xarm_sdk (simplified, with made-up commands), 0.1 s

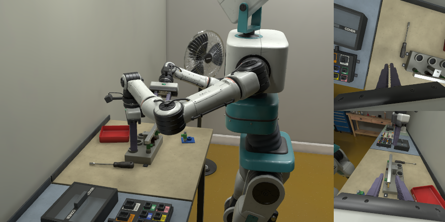R 440 -125 915, 3 82 -57, 100 -4 0, 44. L 467 190 908, 0 0 -100, 35 -94 0, 7. Base. Camera 91 1486 1588, 17 -91 -37, -98 -19 0
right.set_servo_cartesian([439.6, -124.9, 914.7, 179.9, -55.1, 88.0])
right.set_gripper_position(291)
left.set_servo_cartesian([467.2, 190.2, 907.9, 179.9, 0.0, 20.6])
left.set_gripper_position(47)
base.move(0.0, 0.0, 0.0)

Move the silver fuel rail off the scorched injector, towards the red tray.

right.set_servo_cartesian([439.4, -125.1, 914.7, 180.0, -55.1, 87.9])
left.set_servo_cartesian([465.7, 229.6, 903.9, 179.9, 0.0, 8.6])
left.set_gripper_position(0)
